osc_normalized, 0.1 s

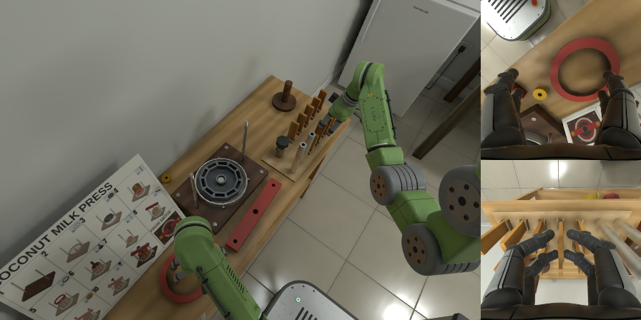R 427 -513 130, 17 0 -98, -1 100 0, 18, tips 19 -17 147, 18 17 147, -18 10 144, -18 -10 144. L 462 113 63, 0 0 -100, 58 81 0, 126, tips 18 74 147, 18 -74 146, -18 -74 147, -18 74 146. Base. Camera 293 222 928, 30 -45 -84, -78 -62 5

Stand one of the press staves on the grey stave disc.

[0.014, 0.008, 0.129, -0.002, -0.004, 0.092, 0.71, 0.000, 0.000, 0.000, 0.000, 0.000, 0.000, 0.000, 0.000, 0.000, 0.000, 0.000, 0.000, 0.000, 0.000, 0.000, 0.000, 0.000, 0.000, -1.00, 0.000, 0.000, 0.000, 0.000, 0.000, 0.000, 0.000, 0.000, 0.000, 0.000, 0.000, 0.000, 0.000, 0.000, 0.000]
